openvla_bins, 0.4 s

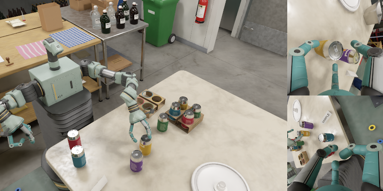R -515 210 1070, 57 73 38, -78 34 53, 10, tips 0 1 147, 17 10 108, -16 10 108. L 6 223 1267, 37 93 2, 45 -16 -88, 92, tips 0 54 147, 47 -27 147, -47 -27 147. Base. Camera 2012, 5 -78 -63

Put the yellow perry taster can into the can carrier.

128 128 128 128 128 128 18 128 128 128 128 128 128 128 128 128 134 143 128 128 128 128 159 128 127 128 127 129 128 129 129 128 128 128 128
